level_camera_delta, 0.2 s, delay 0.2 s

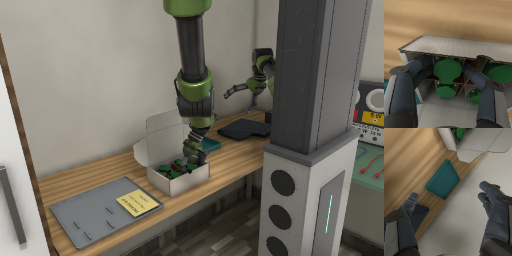R 198 362 1287, -66 74 14, -75 -64 -16, 118, tips 0 -68 146, 12 67 147, -12 67 147. L -18 597 1105, -3 98 17, -76 9 -64, 49, tips 0 33 145, 12 -33 146, -12 -33 146. Base. Camera 653, -1 35 94, 100 3 0

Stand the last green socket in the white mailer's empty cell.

R500500500500500500499i500499500m500499500 L500495500500500500503t500501500i500498500m500498500 B500500500
